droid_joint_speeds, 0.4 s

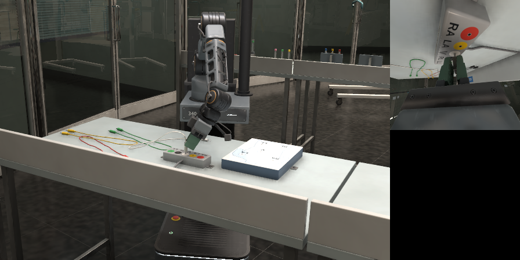R joints -10 48 92 -41 50 123, 563 -8 72, 6 -50 -86, 99 12 0, 11. Torso joints 544. Base. Camera 2110 188 598, -95 -11 -29, -12 99 1

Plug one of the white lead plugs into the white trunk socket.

[0.00, 0.09, -0.04, -0.03, -0.04, 0.05, 1.00, -0.001, 0.000, 0.000, 0.000]
